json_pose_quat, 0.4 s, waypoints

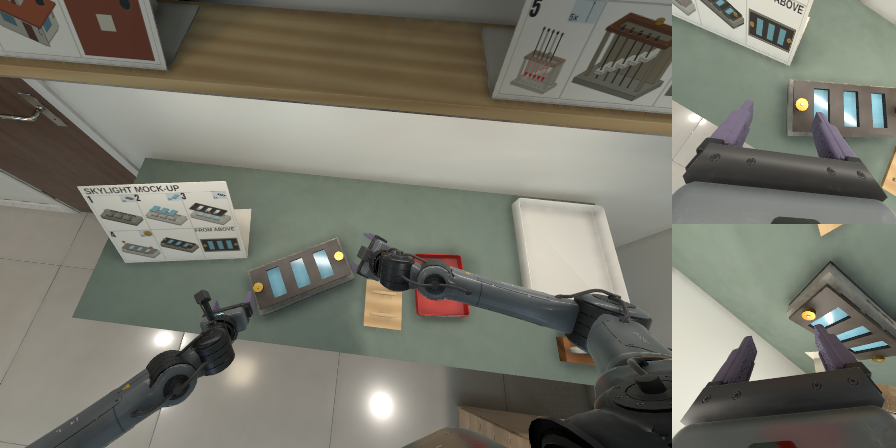R 428 -183 184, 57 9 -82, -60 72 -34, 82. L 419 195 185, 58 -6 -81, -10 -99 1, 82. Base. Camera 215 -21 975, 37 -14 -92, -36 -93 0
{"right": {"position": [0.428, -0.183, 0.184], "rotation": [0.293, -0.368, 0.880, -0.073], "gripper": 0.082}, "left": {"position": [0.419, 0.195, 0.185], "rotation": [0.018, 0.950, -0.047, 0.309], "gripper": 0.082}, "base": [0.000, 0.000, 0.000]}

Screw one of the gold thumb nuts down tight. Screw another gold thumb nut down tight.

{"right": {"position": [0.421, -0.193, 0.192], "rotation": [0.335, -0.391, 0.851, -0.099]}, "left": {"position": [0.414, 0.203, 0.192], "rotation": [0.019, 0.935, -0.050, 0.350]}}
